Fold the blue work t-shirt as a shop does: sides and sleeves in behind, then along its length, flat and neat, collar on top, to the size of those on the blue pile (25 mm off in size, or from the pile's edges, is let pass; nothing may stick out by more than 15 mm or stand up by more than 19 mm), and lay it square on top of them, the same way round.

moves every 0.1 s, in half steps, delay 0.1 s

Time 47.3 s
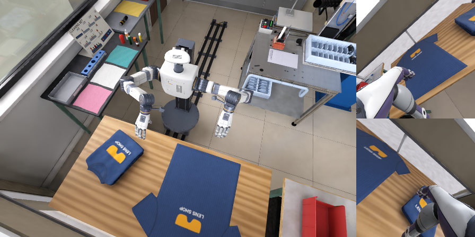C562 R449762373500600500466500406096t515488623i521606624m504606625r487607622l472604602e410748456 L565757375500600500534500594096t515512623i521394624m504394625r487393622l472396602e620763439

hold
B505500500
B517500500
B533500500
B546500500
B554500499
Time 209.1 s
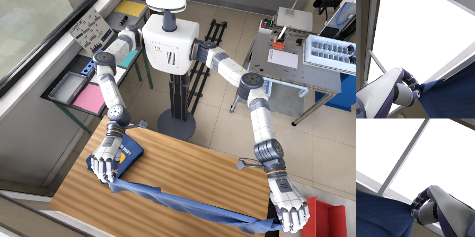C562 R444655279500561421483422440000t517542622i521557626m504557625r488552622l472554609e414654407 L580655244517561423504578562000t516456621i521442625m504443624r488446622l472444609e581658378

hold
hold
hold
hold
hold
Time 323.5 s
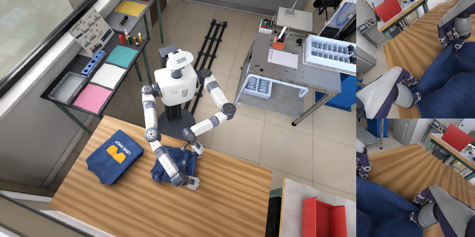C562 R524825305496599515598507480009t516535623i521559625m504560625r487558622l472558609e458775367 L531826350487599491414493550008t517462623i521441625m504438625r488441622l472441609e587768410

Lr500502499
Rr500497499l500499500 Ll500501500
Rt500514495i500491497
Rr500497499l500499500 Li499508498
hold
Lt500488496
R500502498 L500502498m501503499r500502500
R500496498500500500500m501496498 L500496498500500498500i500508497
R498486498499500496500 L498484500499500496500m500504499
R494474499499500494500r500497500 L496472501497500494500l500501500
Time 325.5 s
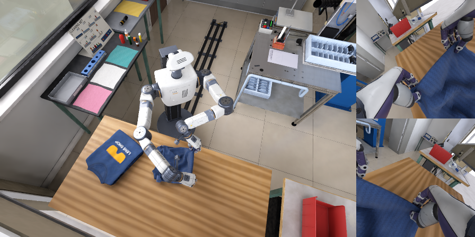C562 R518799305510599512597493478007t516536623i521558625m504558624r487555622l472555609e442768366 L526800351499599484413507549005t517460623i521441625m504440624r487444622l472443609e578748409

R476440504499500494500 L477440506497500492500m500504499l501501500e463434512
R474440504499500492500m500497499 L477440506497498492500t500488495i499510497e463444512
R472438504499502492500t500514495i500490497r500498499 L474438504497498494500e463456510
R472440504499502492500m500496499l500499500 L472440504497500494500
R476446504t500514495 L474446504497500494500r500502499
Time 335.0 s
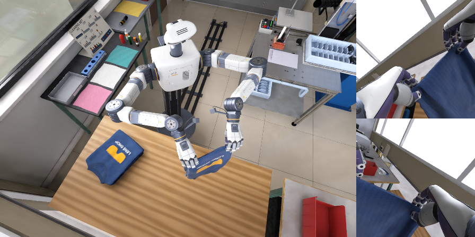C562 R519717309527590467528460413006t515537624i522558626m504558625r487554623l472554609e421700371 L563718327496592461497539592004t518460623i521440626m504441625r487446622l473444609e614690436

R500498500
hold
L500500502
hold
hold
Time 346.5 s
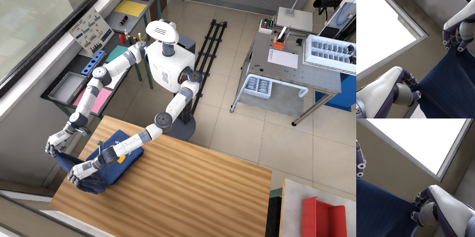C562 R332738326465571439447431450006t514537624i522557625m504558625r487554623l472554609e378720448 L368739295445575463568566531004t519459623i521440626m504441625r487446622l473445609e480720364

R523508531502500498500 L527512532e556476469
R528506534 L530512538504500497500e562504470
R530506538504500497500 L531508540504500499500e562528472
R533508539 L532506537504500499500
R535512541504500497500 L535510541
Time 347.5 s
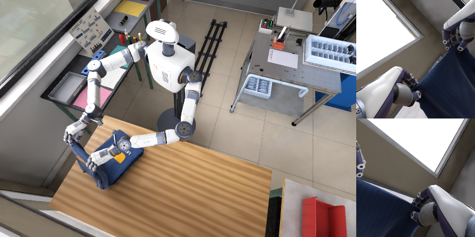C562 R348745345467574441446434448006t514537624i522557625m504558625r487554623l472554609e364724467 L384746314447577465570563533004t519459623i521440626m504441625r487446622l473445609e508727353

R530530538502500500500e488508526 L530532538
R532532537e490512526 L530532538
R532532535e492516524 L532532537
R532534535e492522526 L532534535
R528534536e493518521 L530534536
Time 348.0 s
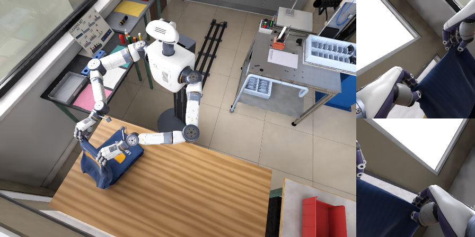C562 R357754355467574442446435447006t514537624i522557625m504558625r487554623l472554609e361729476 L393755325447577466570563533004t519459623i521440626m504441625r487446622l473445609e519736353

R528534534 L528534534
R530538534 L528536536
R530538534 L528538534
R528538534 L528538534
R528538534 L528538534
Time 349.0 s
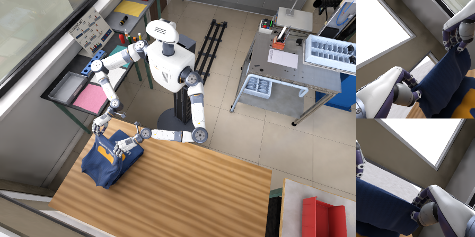C562 R370773371467574442446435447006t514537624i522557625m504558625r487554623l472554609e360739484 L407773341447577466570563533004t519459623i521440626m504441625r487446622l473445609e532751358

R525542528 L525542530e525524514
R525544528 L525542530498500500500e523524515
R525540528 L523540529e521526517
R522540527498500502500 L522540525498500502500e521528519
R518536523 L520536523
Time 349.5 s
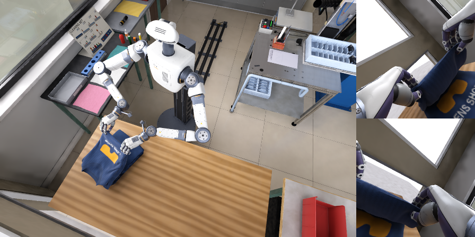C562 R377783378467574441446434448006t514537624i522557625m504558625r487554623l472554609e361746488 L413784348447577465570563532004t519459623i521440626m504441625r487446622l473445609e538758362

R515532520 L515532520
R512524514 L512524514498500500500
R510520513498500500500 L510520513
R507514509 L508514511
R505510507 L505510505
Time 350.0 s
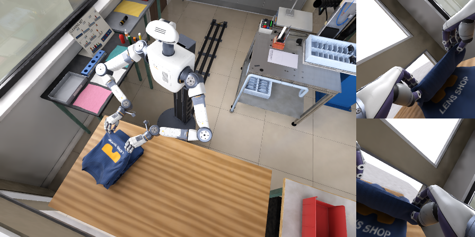C562 R380790383466572440447433449006t514537624i522557625m504558625r487554623l472554609e362751490 L416791352446576464569564532004t519459623i521440626m504441625r487446622l473445609e542763366

R503506504 L503506504
hold
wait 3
R502502502 L502502502
R505506505 L505508505
R510514511498500502500e502504500 L510516511498500502500
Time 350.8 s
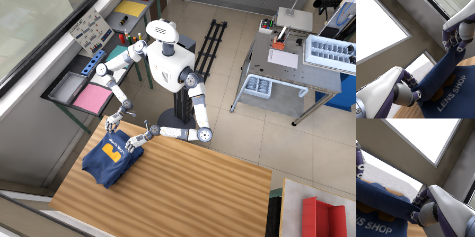C562 R381791383466572440447433449006t514537624i522557625m504558625r487554623l472554609e363752490 L417792353446576464570564532004t519459623i521440626m504441625r487446622l473445609e542764367

R512522514 L512522514
R513526516498500502500 L515526516496500503500
R515528518496500503500 L515526516496500503500
R515528518 L513528518496500503500
R515532518496500503500 L513530518496500503500
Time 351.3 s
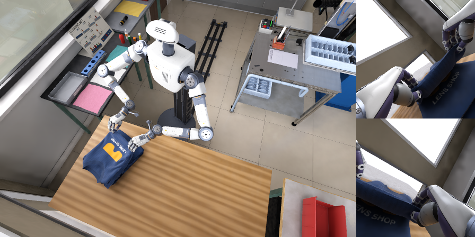C562 R383796386465571438448431450006t514537624i522557625m504558625r487554623l472554609e364755491 L420797356445574463568566531004t519459623i521440626m504441625r487446622l473445609e546768371

R513530516496500503500 L513530518497500505500e513518520
R515532516497500505500 L515530516497500505500
R513530516495502505500e510518498 L513530516494502503500
R513532516495502505500 L513530516494500503500
R512528514495500505500 L513530516495500505500
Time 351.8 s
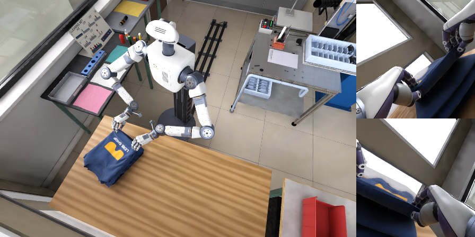C562 R387804391462567436450427453006t514537624i522557625m504558625r487554623l472554609e367761492 L423805361442571460566569528004t519459623i521440626m504441625r487446622l473445609e549773376

R510528515494500503500 L512530514495500505500
R510522511496500503500 L509522509
R507514507498500502500 L505512507498500502500
L503506504
Rr501495498
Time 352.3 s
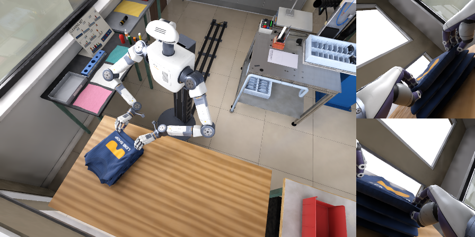C562 R389810393460564434452424455006t514537624i522557625m504558625r487555623l472554609e369765493 L425810363440568458564572525004t519460623i521440626m504441625r487446622l473445609e551778381

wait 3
R498498498t502514495i499491497m500496499 L498500498t498489496i500511497
R495496497t502512496m500497499r501496498 L493498497t498490497i500510497m500503499
R493496495t502509497i499494498m500498499r500499498l500502500 L493496497t497494498i500508498m500502500r500499500l500499500
R495496495t501500500i499501499m500503500r500506499l500507500 L494494499t497503500i500501499m500498500r500493500l500494500
R495496497t501495501i499505500m500506501r500508499l500511500 L496496499t496509501i500497499m500496500r501492499l499491500
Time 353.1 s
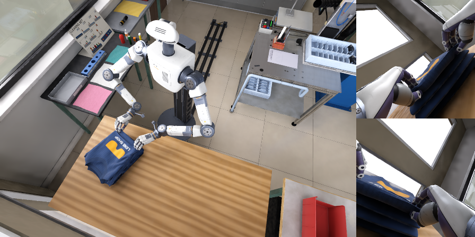C562 R389810393460564434453424455006t514536624i522557626m504558625r487554622l472554609e369765493 L425810363440568458564572525005t519460624i521440626m504441625r487446622l473444609e550778381

R498496498t501493501i499506500m501506501r500509499l500510500 L496496499t497509501m500496500r501492499l500491500
R498496498t500491500i500508500m501506500r500509500l500509500 Lt498511500i500493499m500494500r500492500l500492500
Rt500494500i500505500r500505500 L498496498t499507500i500495500
R500496500t500495500i500506500m500505500r500505500l500506500 Lt500506500i500494500m500494500r500494500l500494500
Rt500496500i500504500m500505500r500504500l500505500 L500498500t500507500i500495500m500494500r500495500l500494500
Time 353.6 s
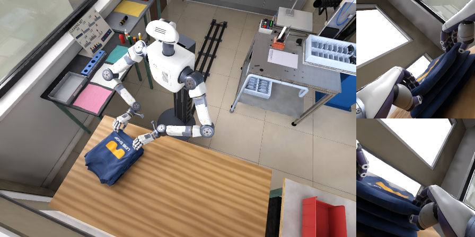C562 R388809392460564434453424455025t515527624i521566625m504566625r487567622l472568609e369764493 L424809363440568458564572525023t515472624i521434625m504434625r487434622l473432609e550778381

Ri500504500r500504500l500504500 Lt500507500i500496500r500496500
R500498502t500497500m500503500r500503500l500503500 L502498502t500507500i500497500r500497500l500497500
R505498503 L505498505t500506500
R507500507t500498500i500501500m500502500r500502500l500502500 L507500509t500506500m500499500r500498500l500499500
R510500513i500501500 L510500513t500506501i500499500r500499500
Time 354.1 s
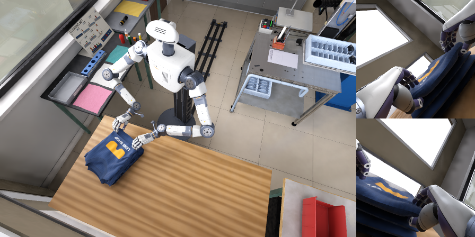C562 R388808393460564434453424455035t515522624i521571626m504572625r487572621l472574609e369764493 L424808363440568458564572525035t515478624i521428625m504428625r487428622l472426609e550778381

R513498516i500502500e499498504 L511498517t500501500i500499500m500498500r500499500l500499500
R515498518i500501500l500501500e499500504 L513498518t500498500
R515498518t500499500i500501500m500501500r500501500l500501500e501502504 L515500518i500499500r500499500l500498500
R515500520 L515500520
R515498518t500498500i500501500m500501500r500501500l500501500 L515498518i500499500m500499500r500499500
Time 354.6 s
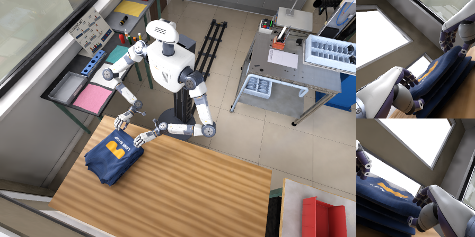C562 R392808397460564434452424455037t515521624i521573626m504573625r487573622l472576609e369764494 L427808367440568458564572525039t515481624i521427625m504426625r487426622l472425609e553778382

R513498516 L513496518i500499500r500499500
R513494516i500501500m500501500r500501500l500501500 L513494516t500501500i500499500r500499500l500499500
R512488514 L512488514
R512480514i500501500r500501500l500501500 L512480514i500499500m500499500r500499500e511488492
R512474514 L512474514
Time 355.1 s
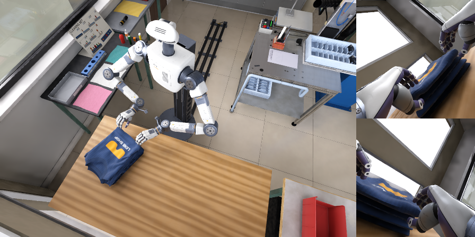C562 R395806401460564434452424455040t515519624i521574626m504574625r487575622l472577609e369765496 L431807372440568458564572525040t515481624i521426625m504426625r487425622l472423609e556777383

R510472513 L510472513
R507480507 L506480509
Re497494496
hold
R500502500
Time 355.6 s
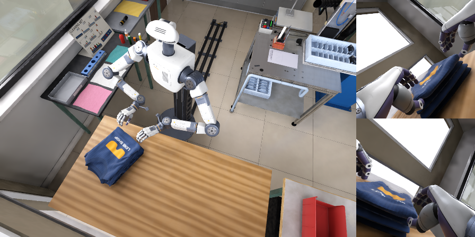C562 R397801404460564434453424455041t515519624i521575626m504575625r487575622l472577609e368764498 L433802374440568458564572525042t515481624i521425625m504425625r487424622l472423609e558775382

hold
hold
R498496500 L502496498
R496490499504500499500 L503492493502498498500
R492482499510500496500 L504482489507496495500
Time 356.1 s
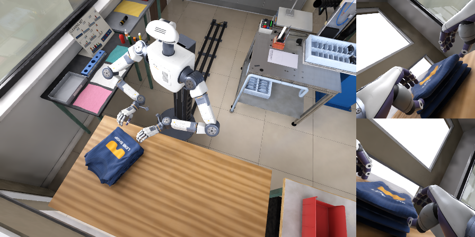C562 R397801404460564434453424455041t515519624i521575626m504575625r487575622l472577609e368764497 L433802374440568458564572525042t515481624i521425625m504425625r487424622l472423609e558775382

R488474498514500496500 L504472485511492494500
R481464497517502493500 L504462477513490492500
R477458494523502492500e477458498 L506458473517488489500
R474456490525502492500e475450494 L505458467518488487500
R472458488525502494500 L501460465518488487500
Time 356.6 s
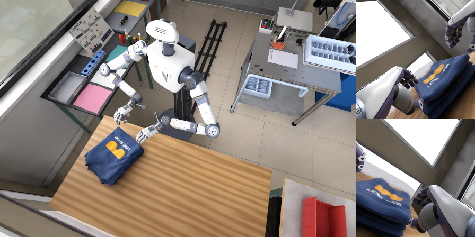C562 R394794403463573443449433447041t515519624i521575626m504575625r487575622l472577609e364757498 L434795370447575461566565537042t515481624i521425625m504425625r487424622l472423609e557770377

R468464489525502492500 L496464464518488487500
R468470487525500492500 L494468462518488485500
R465474485525500490500 L490474461518488485500
R463480484522500488500 L486480460518490485500e463474469
R461482482520502487500 L483484458518490485500e461474470
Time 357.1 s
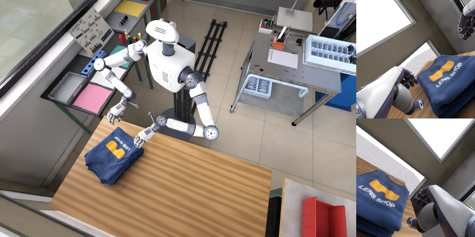C562 R386786401468587461444450434041t515519624i521575626m504575625r487575622l472577609e359746497 L434786361461587469568550553042t515481624i521425625m504425625r487424622l472423609e551763369

R458484478518500485500 L481482454516490483500e457474472
R455484473516500485500 L478484453516490483500
R451486471516500485500 L478486449516492483500
R450486467516500485500e494466487 L477488445516492483500
R448486464518500485500 L476488441516492483500
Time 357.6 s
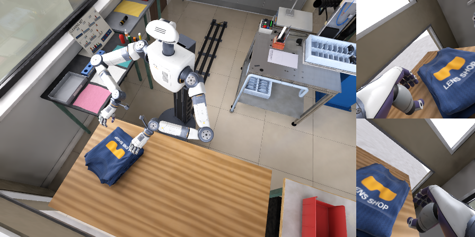C562 R375783395480595476439469428041t515519624i521575626m504575625r487575622l472577609e357737496 L430783349476595480569531565042t515481624i521425625m504425625r487424622l472423609e540757362

R445488460518500485500 L474488441516490483500
R445492458518500485500 L472490440516490483500
R443494458516500485500 L468492438516492485500
R445494460514500488500 L470494438514492486500
R452496463513500490500e508480460 L473496446512492488500
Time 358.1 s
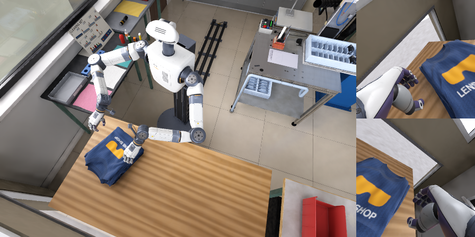C562 R362780386493599492436489424041t515519624i521575626m504575625r487575622l472577609e357731489 L423781335492599493567511573042t515481624i521425625m504425625r487424622l472423609e526752358

R461498470511500492500 L477498457509494491500
R472498478507500495500 L485500470505496493500
R482500487503500495500 L491498481
L497500492502498498500
hold
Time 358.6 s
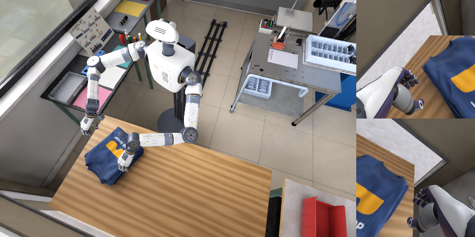C562 R353780379500600500436500423041t515519624i521575626m504575625r487575622l472577609e359728481 L419780325500600500564500577042t515481624i521425625m504425625r487424622l472423609e515748357

L500500500500500500500
R500500500
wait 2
L500498500
R500498500e500504498 Le501498496
Re500508498 Le499502494
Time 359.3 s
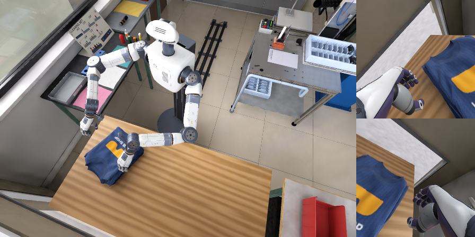C562 R353780379500600500436500424041t515519624i521575626m504575625r487575622l472577609e359728481 L418780325500600500564499577042t515481624i521425625m504425625r487424622l472423609e515748357

Re500512498 Le499510494
Re500514498 Le497514496
Re500516498 Le495516497
Re500516498 Le495518497
Re500518498 L500498500e495520495
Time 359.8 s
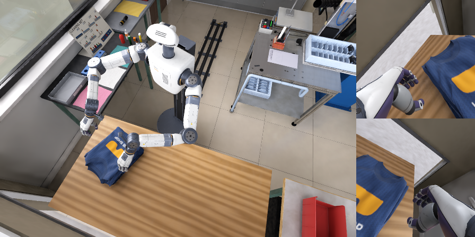C562 R353780379500600500436500424041t515519624i521575626m504575625r487575622l472577609e358731481 L419780324500600500564499577042t515481624i521425625m504425625r487424622l472423609e515750356

Re500522498 Le493522495
Re500522498 Le493522495
Re499522496 Le493522495
Re501524496 Le493522495
Re501524496 Le491522495
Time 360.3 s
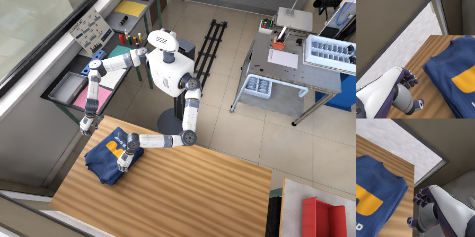C562 R353780379500600500436500424041t515519624i521575626m504575625r487575622l472577609e358736481 L419780324500600500564499577042t515481624i521425625m504425625r487424622l472423609e513756355

Re501524496 Le491524495
Re501526496 Le489524498
Re503522495 Le491520497
Re503522493 Le491520497
Re503522493 L500502500e491522497
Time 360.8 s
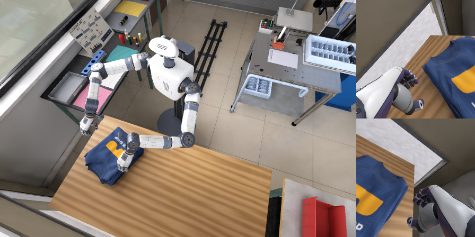C562 R353780379500600500436500424041t515519624i521575626m504575625r487575622l472577609e358743480 L418780324500600500564500577042t515481624i521425625m504425625r487424622l472423609e511762354

Re503524493 Le489522498
R500500500e503524493 Le489522498
Re503522493 L500500500e492518499
Re503516495 Le494514499
R500500500
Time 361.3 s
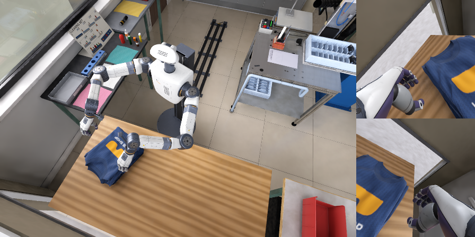C562 R353780379500600500436500424041t515519624i521575626m504575625r487575622l472577609e359749479 L418780324500600500564499577042t515481624i521425625m504425625r487424622l472423609e509767354

Re501510496 Le496510501
Re501508496 Le496508501
L500504500
hold
hold
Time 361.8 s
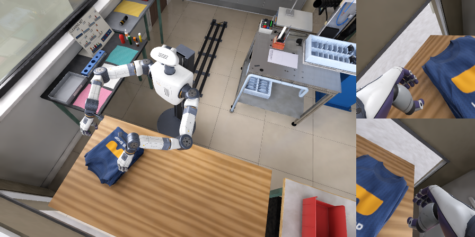C562 R353780379500600500436500424041t515519624i521575626m504575625r487575622l472577609e359751479 L418780325500600500564500577042t515481624i521425625m504425625r487424622l472423609e508769354

hold
R500502500
hold
hold
R498502498 L500502498498500502500
R498504498498498502500t500499500m500501500r500501500 L497502496498502502500l500499500
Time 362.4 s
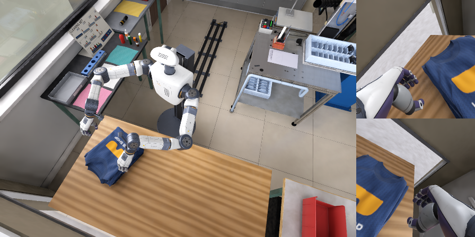C562 R353780379500600500436500424041t515519624i521575626m504575625r487575622l472577609e359751479 L418780324500600500564500577042t515481624i521425625m504425625r487424622l472423609e508769353

R495506495494494503500 L495506493497506507500
R491510491490490504500i500501500l500501500 L490510489496510511500t500501500i500499500r500499500
R486514488485486504500 L489514483492514513500
R483518484481484505500t501499500m500501500l500501500 L487516480491518518500m500499500l500499500
R479520483477482506500 L484518476491520520500
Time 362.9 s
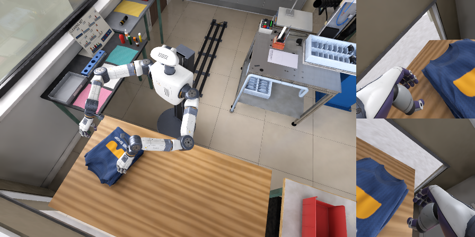C562 R351782377498600492442492419043t514518624i521576626m504576625r487576622l472578609e358754481 L416782321492600496570508571043t515482624i521424625m504425625r487424622l472422609e510772353

R479522481477480506500i500501500r500501500l500501500 L484522476489520522500t500501500i500499500r500499500
R479522481477478506500t500499500 L484522474489520522500
R478522479477478508500 L484522474490522524500m500499500l500499500
R478522479475478508500 L482522475490522524500
R478522479477478506500t500499500i500501500m500501500r500501500l500501500 L482522475489522522500t500501500i500499500r500499500
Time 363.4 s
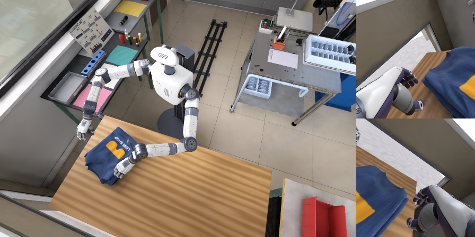C562 R345787371495596471459472413045t515517624i521577626m504577626r487577622l472579609e356762487 L411787315472596491578528555045t515483624i521423625m504423625r487423622l472421610e516780354

R477524481477478506500 L481522473489522522500
R477524481477480506500t500499500 L481522473489520522500
R477524481475480506500 L484524474490520524500
R478522479475478506500t500499500i500501500m500501500r500501500l500501500 L484524474490522524500t500501500i500499500m500499500r500499500l500499500
R476522479477478506500 L483522472489522522500
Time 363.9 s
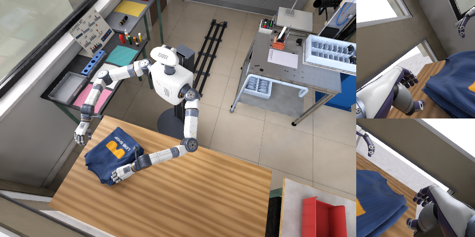C562 R340792365498587451477452415046t515516624i521578626m504577626r487578621l472580609e356771490 L406793308452587490580548537046t515483624i521422625m504423625r487422622l472420610e518787356

R476522479477480508500t500499500 L481522473489520522500t500501500
R475524480477480508500 L481522473489520522500
R476524479477480508500t500499500i500501500m500501500r500501500l500501500 L481522473487520522500t501501500i500499500m501499500r500499500l500499500
R476524479477480508500 L481522473487520522500
R476522479477480508500t500499500 L481524473489520522500m500499500
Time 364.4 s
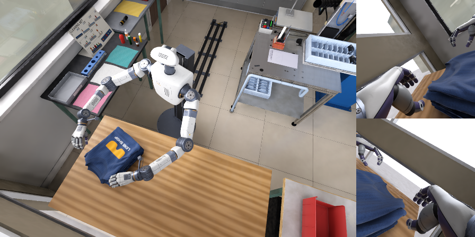C562 R334797359503576435495435424049t515515624i521579626m504579626r487579621l472581609e360784485 L400797301435575492573566517048t515485624i521421625m504421625r487421621l472419610e511794359

R479520483479482507500 L484520474491518518500
R486516486483484505500 L487514482490514516500
R490512489486490504500 L490510489492510511500
R495508493492494503500 L493508495495508507500
R497504496496496503500 L497502496
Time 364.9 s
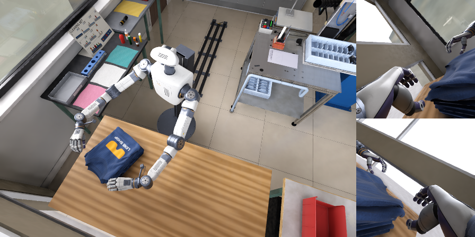C562 R330802355510565425507424435050t515515624i521579626m504579626r487579621l472582609e369792472 L396801297424565497565576503049t515485624i521421625m504421625r487420621l472419610e496791362

R498500498
hold
hold
hold
R502500500 L496502503
R506500497 L495502507
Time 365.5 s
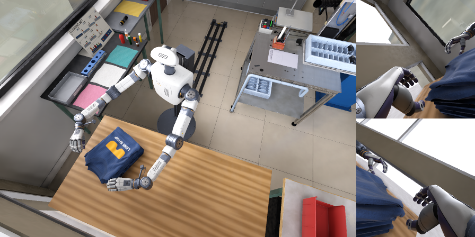C562 R329802355510565424509424436050t515515624i521579626m504579626r487579621l472582609e369791470 L396801297423564497564577502049t515485624i521421625m504421625r487420621l472419610e493788362

R514500496 L492500513
R521500493 L489500518
R525500490 L484500525
R526502488 L482502527
R527502490 L482500527
